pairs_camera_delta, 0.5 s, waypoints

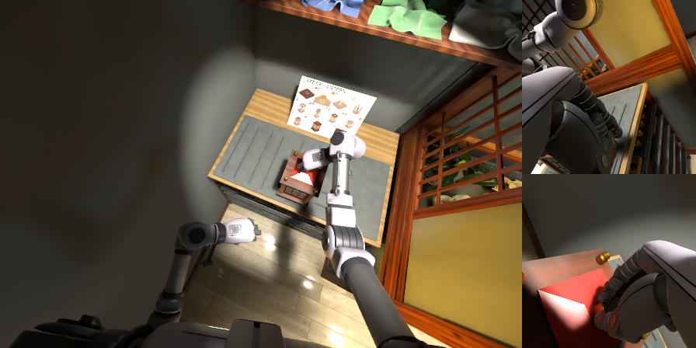R 204 -22 804, -4 21 98, -99 14 -7, 8, tips 15 34 124, 21 58 126, 5 56 125, -12 43 55, -28 40 51. L -26 231 657, 35 35 87, -93 25 27, 0, tips 21 -44 80, 20 -47 125, 5 -44 74, -11 -40 66, -27 -37 60. Base. Camera 1023, 0 -36 -93

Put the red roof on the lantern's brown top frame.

R: position x=+0 y=+3 z=+7 rotation rx=+0.5 ry=+0.2 rz=+0.1 grip=+1 thumb thumb_x=+0 thumb_y=-1 thumb_z=+0 index index_x=+0 index_y=+1 index_z=+0 middle middle_x=+0 middle_y=+1 middle_z=+0 ring ring_x=+0 ring_y=+0 ring_z=+0 little little_x=+0 little_y=-1 little_z=+1 | L: position x=+0 y=+0 z=+1 rotation rx=-0.5 ry=-0.3 rz=+0.1 grip=+1 thumb thumb_x=+0 thumb_y=+0 thumb_z=+0 index index_x=+0 index_y=-1 index_z=+1 middle middle_x=+0 middle_y=+0 middle_z=+0 ring ring_x=+0 ring_y=+0 ring_z=+0 little little_x=+0 little_y=+0 little_z=+0 | base forward=+0 left=+0 turn_left=+0.0
